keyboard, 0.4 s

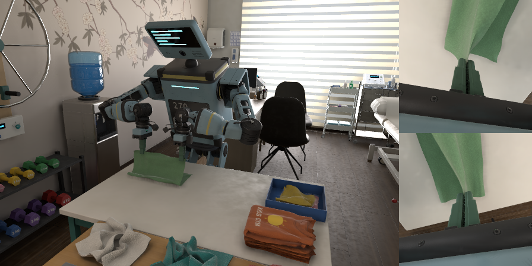R -278 501 1360, -2 100 -10, -35 -10 -93, 2. L -76 504 1279, -4 99 -10, 36 11 93, 2. Base. Camera 1420, 0 28 96, 100 -2 0

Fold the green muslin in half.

R> a19 r10 s49 i1 x2 L> a18 r10 s48 i1 l1 z2
